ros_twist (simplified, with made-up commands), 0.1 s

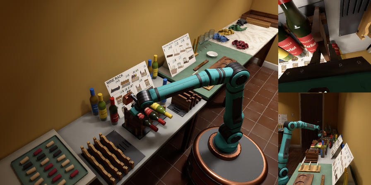R 496 628 150, 41 3 -91, -8 100 0, 26. Base. Camera -187 1205 1085, 57 -52 -64, -67 -75 1

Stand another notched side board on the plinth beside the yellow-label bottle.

twist: {linear: {x: 0.001, y: -0.001, z: 0.061}, angular: {x: 0.00, y: 0.00, z: 0.00}}
gripper: {position: 0.026}
cmd_vel: {linear: {x: 0.000, y: 0.000}, angular: {z: 0.00}}
